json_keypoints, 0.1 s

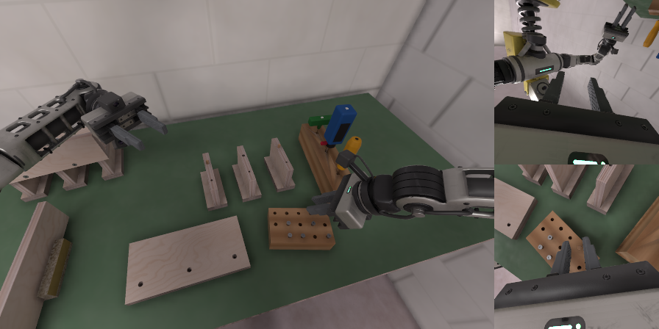R 366 -159 93, 32 48 -82, 83 -55 0, 22. L 410 185 270, -58 -82 0, 82 -58 0, 42. Base. Head 0 50. Camera 117 1 536, 64 1 -77, 1 -100 0
{"right": {"points": [327.5, -217.2, 190.5, 348.1, -147.7, 92.6, 383.1, -170.8, 92.5]}, "left": {"points": [479.1, 282.9, 270.2, 435.5, 166.8, 270.5, 384.5, 202.7, 270.4]}, "base": [0.0, 0.0, 0.000], "head": [0.008, 0.872]}

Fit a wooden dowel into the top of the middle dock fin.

{"right": {"points": [328.5, -217.2, 185.5, 349.0, -147.7, 87.6, 384.1, -170.8, 87.5]}, "left": {"points": [478.9, 282.9, 269.8, 435.4, 166.8, 270.4, 384.4, 202.7, 270.2]}, "base": [-0.1, -0.1, 0.000], "head": [0.010, 0.872]}
